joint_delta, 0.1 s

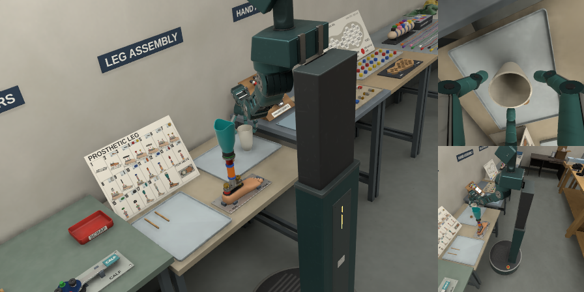R joints 31 45 47 -16 -54 -155, 575 -328 132, 0 0 -100, -62 78 0, 92, tips 0 -55 152, 47 27 152, -47 27 152. Torso joints 715. Base. Camera -745 984 1119, 66 -56 -50, -70 -70 -14

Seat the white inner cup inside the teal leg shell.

R500500501500500500482t500510500i490495500m510495500
